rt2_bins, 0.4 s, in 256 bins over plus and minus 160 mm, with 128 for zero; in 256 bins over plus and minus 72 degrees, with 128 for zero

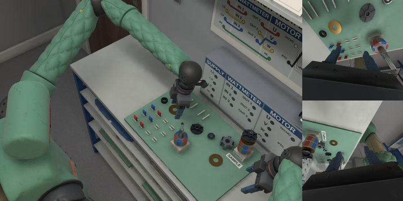R 618 -424 210, -27 37 -89, -81 -59 0, 68. L 620 -16 137, -18 8 -98, -43 -90 1, 68. Camera 94 -678 1246, 33 53 -78, 85 -53 0

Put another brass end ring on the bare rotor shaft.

0 128 128 128 128 128 128 97 154 163 105 134 143 208 97
